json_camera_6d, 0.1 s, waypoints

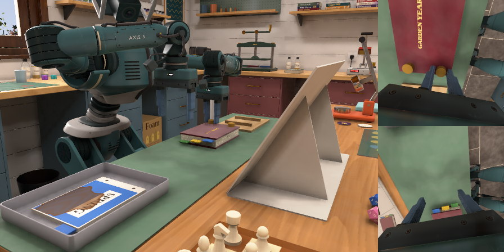R -37 -34 858, -1 97 24, -86 -13 50, 80. L 81 -24 1126, 0 97 23, -78 -15 61, 29. Base. Camera 291, 1 -97 -23
{"right": {"position": [-0.037, -0.034, 0.858], "rotation": [-0.512, 0.205, -0.834, -0.859, -0.130, 0.495], "gripper": 0.080}, "left": {"position": [0.081, -0.024, 1.126], "rotation": [-0.625, 0.180, -0.760, -0.781, -0.149, 0.607], "gripper": 0.029}, "base": [0.000, 0.000, 0.000]}

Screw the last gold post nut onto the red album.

{"right": {"position": [-0.037, -0.033, 0.857], "rotation": [-0.520, 0.197, -0.831, -0.854, -0.134, 0.503], "gripper": 0.080}, "left": {"position": [0.081, -0.024, 1.126], "rotation": [-0.652, 0.174, -0.738, -0.758, -0.155, 0.633], "gripper": 0.019}, "base": [0.000, 0.000, 0.000]}
